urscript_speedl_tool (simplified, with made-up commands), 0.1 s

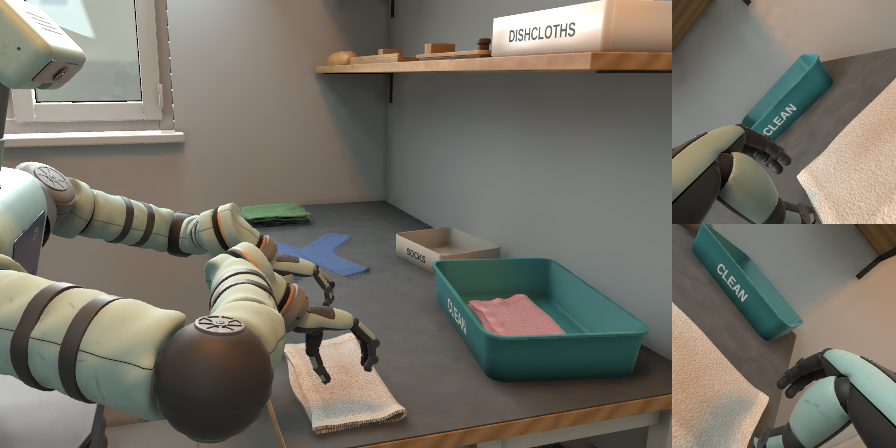R 13 390 760, 25 97 6, 94 -26 24, 45, tips 12 10 105, 18 68 105, 3 68 105. L -44 390 976, 24 97 7, -94 25 -24, 45, tips 12 -11 105, 18 -68 105, 3 -69 105. Base. Camera 1272, 0 24 97, 100 0 0

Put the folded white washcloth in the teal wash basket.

right: speedl(in_tool([0.010, 0.116, 0.093, 0.63, 0.02, 0.02]), a=5)
right: rq_move(103)
right: set_thumb([0.000, 0.000, 0.000])
right: set_index([0.000, 0.000, 0.000])
right: set_middle([0.000, 0.000, 0.000])
left: speedl(in_tool([0.015, -0.116, 0.090, -0.61, -0.02, 0.00]), a=5)
left: rq_move(102)
left: set_thumb([0.000, 0.000, 0.000])
left: set_index([0.000, 0.000, 0.000])
left: set_middle([0.000, 0.000, 0.000])
set_base([0.000, 0.000, 0.00])
